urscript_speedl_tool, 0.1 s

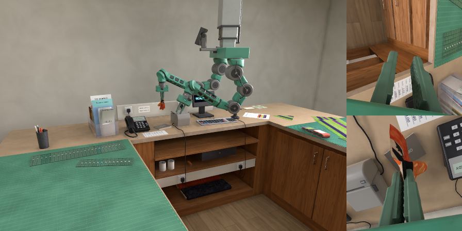R -102 409 2079, 0 100 0, -95 0 -31, 4. L 37 440 1726, -44 84 -32, -88 -47 -2, 22. Base. Camera 688, 0 26 97, 100 0 0

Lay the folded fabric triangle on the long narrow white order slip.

speedl(in_tool([0.000, 0.000, 0.000, 0.00, 0.00, 0.00]), a=5) # right
rq_move(240) # right
speedl(in_tool([0.000, 0.000, 0.000, 0.00, 0.00, 0.00]), a=5) # left
rq_move(200) # left
set_base([0.278, 0.020, 0.15])
